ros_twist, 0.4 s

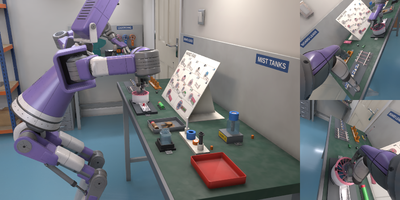R 392 17 66, 0 0 -100, 51 86 0, 8, tips 17 31 104, 18 64 105, 6 43 73, -10 40 65. L 339 401 186, 0 0 -100, -82 57 0, 96, tips 15 12 123, 21 -106 124, 4 -106 125, -13 -107 122. Base. Camera 116 -1382 480, 22 93 -31, 97 -23 -1

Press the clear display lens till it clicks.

right_twist: {linear: {x: 0.000, y: 0.000, z: 0.065}, angular: {x: 0.00, y: 0.00, z: 0.00}}
right_gripper: {position: 0.020}
right_thumb: {thumb_x: 0.000, thumb_y: -0.005, thumb_z: 0.001}
right_index: {index_x: 0.000, index_y: 0.007, index_z: 0.001}
right_middle: {middle_x: 0.000, middle_y: 0.000, middle_z: 0.000}
right_ring: {ring_x: 0.000, ring_y: 0.000, ring_z: 0.000}
left_twist: {linear: {x: 0.000, y: 0.000, z: 0.000}, angular: {x: 0.00, y: 0.00, z: 0.00}}
left_gripper: {position: 0.096}
left_thumb: {thumb_x: 0.000, thumb_y: 0.000, thumb_z: 0.000}
left_index: {index_x: 0.000, index_y: 0.000, index_z: 0.000}
left_middle: {middle_x: 0.000, middle_y: 0.000, middle_z: 0.000}
left_ring: {ring_x: 0.000, ring_y: 0.000, ring_z: 0.000}
cmd_vel: {linear: {x: 0.000, y: 0.000}, angular: {z: 0.000}}
